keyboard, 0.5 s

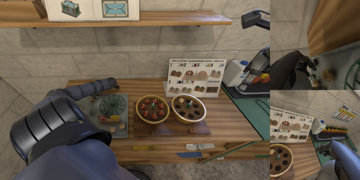R 364 235 269, 0 100 0, 68 0 73, 96, tips 15 -12 123, 21 106 124, 4 106 125, -13 107 122, -28 104 102. L -325 639 519, -56 68 -47, 64 0 -77, 23, tips 15 -20 124, 15 -73 125, 7 -43 74, -10 -40 66, -22 -39 60. Base. Head 43 47. Camera 698, 0 73 68, 100 0 0

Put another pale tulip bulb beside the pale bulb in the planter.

L> f21 s2 e1 z7 thumb 0 5 0 index 0 -6 0
